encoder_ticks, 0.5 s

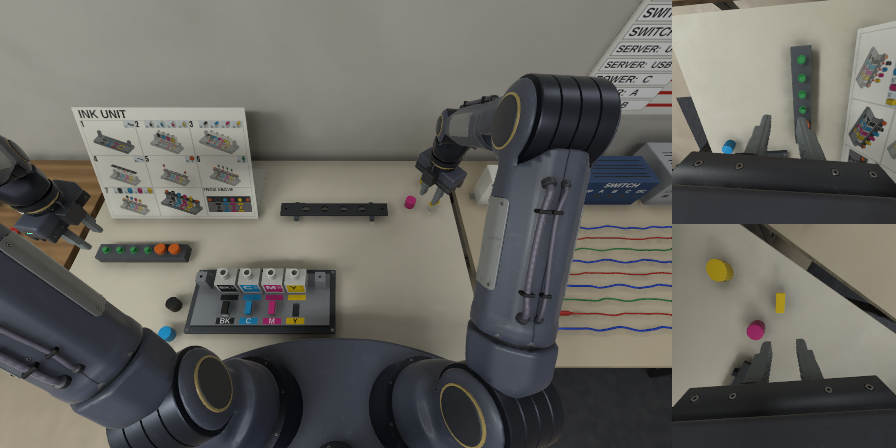R joints -13 48 -27 83 0 50 49, 545 -247 899, -1 0 -100, -81 -59 0, 30. L joints 23 22 -24 89 -6 56 39, 378 527 974, 0 0 -100, 99 -17 0, 32. Torso joints 541. Base. Head 0 57. Camera 43 1 1544, 54 0 -84, 0 -100 0
1905,2599,1744,2992,2045,2617,2603,30,2306,2303,1774,3062,1978,2684,2492,32,541,0,0,2048,2047,2699

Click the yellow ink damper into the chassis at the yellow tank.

1980,2672,1747,2904,2076,2608,2608,30,2306,2303,1774,3063,1978,2684,2492,32,541,0,0,2048,2047,2699
